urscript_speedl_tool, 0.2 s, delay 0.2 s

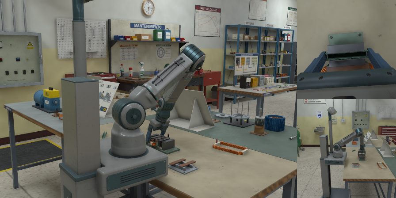R 39 506 1612, -25 92 29, 75 0 66, 100. Base. Camera 1412, 0 17 98, 100 -1 0

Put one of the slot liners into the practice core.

speedl(in_tool([-0.002, 0.000, 0.005, 0.02, 0.00, -0.04]), a=5)
rq_move(1)
set_base([0.000, 0.000, 0.00])
